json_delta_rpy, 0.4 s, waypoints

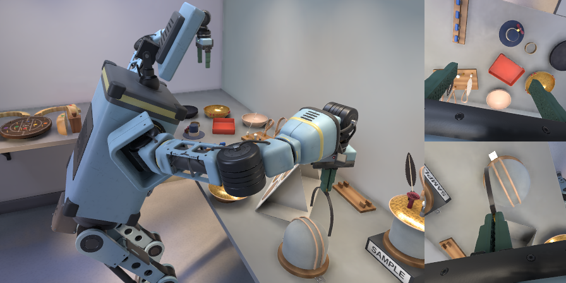R 511 -482 261, 1 0 -100, -97 26 -1, 3. L 456 437 421, 0 0 -100, 0 100 0, 110. Base. Camera -57 -1091 774, 31 84 -44, 94 -34 1

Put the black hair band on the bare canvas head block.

{"right": {"position": {"x": -13.1, "y": 0.7, "z": 3.0}, "rotation": {"roll": -0.1, "pitch": 0.0, "yaw": 2.9}, "grip": 0.00}, "left": {"position": {"x": -0.1, "y": 0.6, "z": -0.2}}, "base": {"forward": 0.0, "left": 0.2, "turn_left": 0.0}}
